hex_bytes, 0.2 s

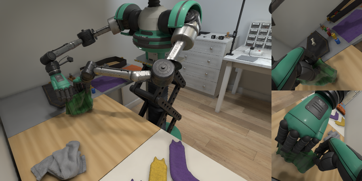R -384 435 709, -7 100 7, 68 10 -72, 0, tips 16 45 121, 21 59 125, 4 60 124, -13 57 121, -28 59 109. L -305 437 775, -11 99 13, 69 17 -71, 0, tips 16 -44 122, 21 -59 124, 4 -58 124, -12 -56 122, -28 -57 109. Base. Camera 1330, -2 50 87, 100 5 0

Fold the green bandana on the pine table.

80273A7A07827FA800FFF8008008008008008008008008008008008008008008007FF7357A975B7E8803FE8800800800800800800800800800800800800800800800800800800
